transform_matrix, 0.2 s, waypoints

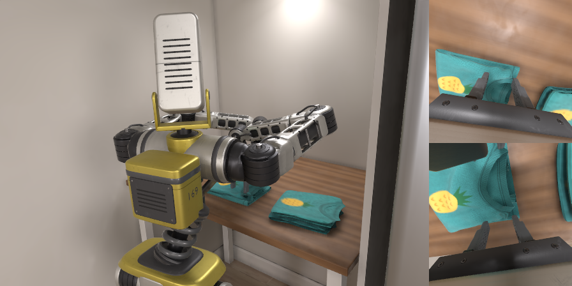R 339 -13 862, 3 5 -100, -20 -98 -5, 50. L 466 -38 862, 1 5 -100, -20 -98 -5, 50. Base. Camera -711 -540 1424, 82 48 -31, 49 -87 -6
right matrix: 0.979 -0.202 0.028 0.339 -0.203 -0.978 0.050 -0.013 0.017 -0.055 -0.998 0.862; gripper: 0.050
left matrix: 0.980 -0.198 0.007 0.466 -0.198 -0.979 0.053 -0.038 -0.003 -0.053 -0.999 0.862; gripper: 0.050
base: 0.000 0.000 0.000

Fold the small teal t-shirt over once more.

right matrix: 0.978 -0.205 0.028 0.339 -0.206 -0.977 0.050 -0.016 0.017 -0.055 -0.998 0.850; gripper: 0.049
left matrix: 0.980 -0.196 0.008 0.468 -0.197 -0.979 0.052 -0.042 -0.002 -0.052 -0.999 0.850; gripper: 0.051
